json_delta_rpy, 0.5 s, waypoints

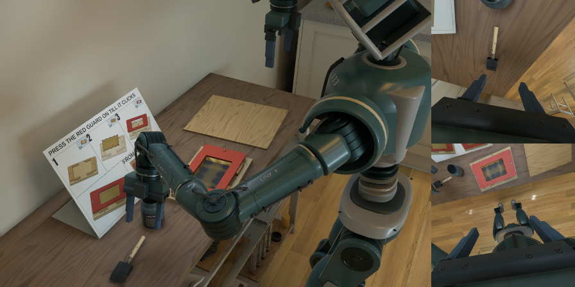R 288 18 499, 0 0 -100, 0 -100 0, 110. L 471 416 148, -6 38 -92, -99 -17 0, 70. Base. Camera -108 1074 999, 40 -71 -58, -87 -49 0

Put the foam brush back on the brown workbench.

{"done": true}
